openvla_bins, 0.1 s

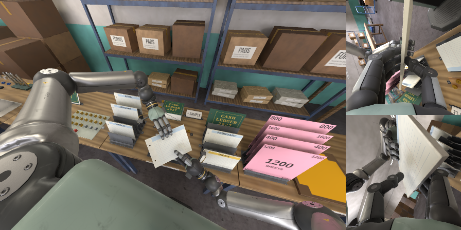R 17 187 578, -77 -64 3, -11 19 98, 15, tips 0 -8 140, 23 25 146, 0 25 147, -23 25 146. L -35 97 579, 44 90 -1, -24 13 96, 0, tips 0 9 144, 23 -8 146, 0 -8 146, -23 -8 146. Base. Camera 819, 0 -66 -75

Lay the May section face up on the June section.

128 128 128 128 128 128 0 128 131 126 128 128 128 128 128 128 128 128 128 128 128 128 128 128 128 0 128 128 128 128 128 128 128 128 128 128 128 128 128 128 128
